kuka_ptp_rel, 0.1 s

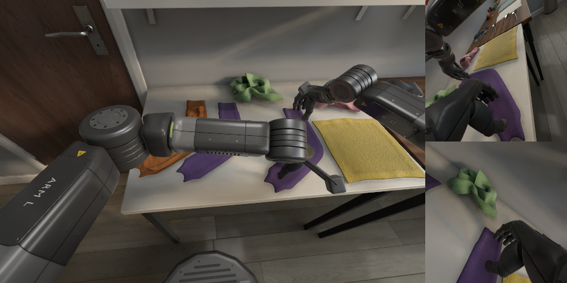R joints 82 62 -72 90 -119 60 -144, 612 -382 30, 1 0 -100, 100 -7 1, 50, tips 15 14 125, 21 80 125, 4 79 125, -12 80 122, -28 82 109. L joints 92 -11 -90 90 55 -66 48, 382 -256 30, 0 0 -100, -53 85 0, 50, tips 15 -14 124, 21 -79 126, 4 -79 125, -13 -80 122, -27 -82 109. Torso joints 174. Base. Head -5 42. Camera 163 -11 467, 61 -6 -79, -9 -100 1

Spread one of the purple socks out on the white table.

R: GRIP(50.3)
L: GRIP(50.1)
